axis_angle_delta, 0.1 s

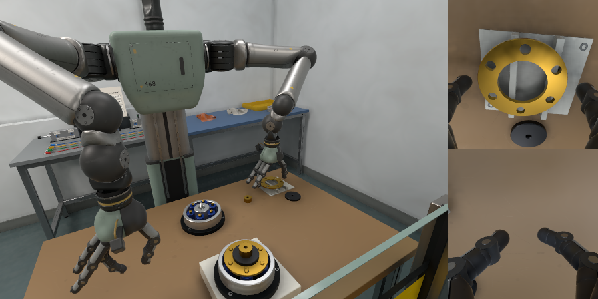R 562 -184 116, 0 0 -100, 4 -100 0, 29, tips 0 -24 145, 23 100 131, 0 23 146, -23 102 129. L 272 348 34, 1 0 -100, -8 100 0, 111, tips 0 67 146, 23 -100 131, 0 -62 147, -23 -100 131. Base. Camera 981 -124 494, -87 33 -36, 38 92 -6

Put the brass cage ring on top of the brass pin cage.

right position: 0.0 0.0 0.0; gripper: 2.9; thumb: 0.0 0.1 0.0; index: 0.0 0.2 -0.2; middle: 0.0 0.0 0.0; ring: 0.0 0.0 0.0
left position: 0.0 0.0 -0.7; rotation: -0.93 0.09 -0.37 0.1; gripper: 9.6; thumb: 0.0 -0.9 -0.1; index: 0.0 -0.2 -0.2; middle: 0.0 0.9 -0.1; ring: 0.0 -0.3 -0.2
base: 0.0 0.0 0.0
